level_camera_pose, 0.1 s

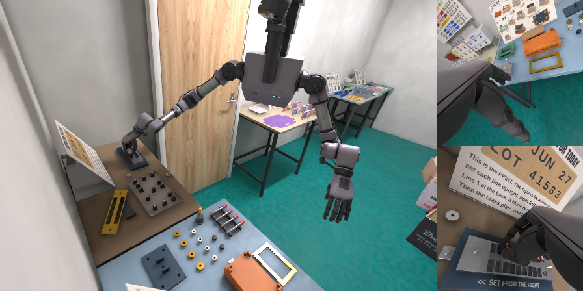R -476 720 1061, 0 100 0, -93 0 -38, 3, tips 15 34 124, 22 59 125, 5 45 63, -12 42 56, -28 40 51. L 484 596 587, 0 100 0, 38 0 92, 96, tips 15 12 123, 26 -105 124, 5 -106 125, -16 -106 122, -40 -102 103. Base. Camera 795, 4 51 86, 100 -8 0
R381680515500600500407500462003t500500500i500500500m500500500r500500500l500500500 L621649397500600500538500592096t500500500i500500500m500500500r500500500l500500500 B500500500

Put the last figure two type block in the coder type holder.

R380680515500600500407500463000t501509497i499491497
